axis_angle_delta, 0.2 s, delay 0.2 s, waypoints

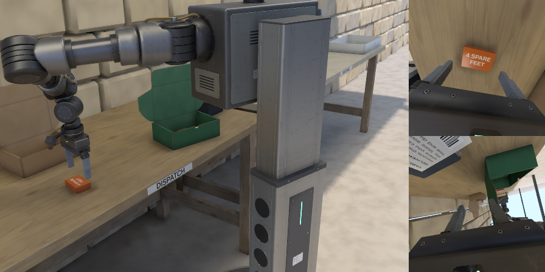R 620 -231 171, -3 87 -50, -100 -3 0, 56. L 350 486 64, 1 0 -100, 99 13 1, 106. Base. Camera -861 831 645, 76 -53 -37, -58 -81 -3

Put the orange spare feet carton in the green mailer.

right position: 0.1 0.0 -0.1; rotation: -0.83 0.47 0.31 0.3
left position: -0.2 0.9 -0.1; rotation: 0.62 0.10 -0.78 0.4
base: 0.0 0.0 0.0
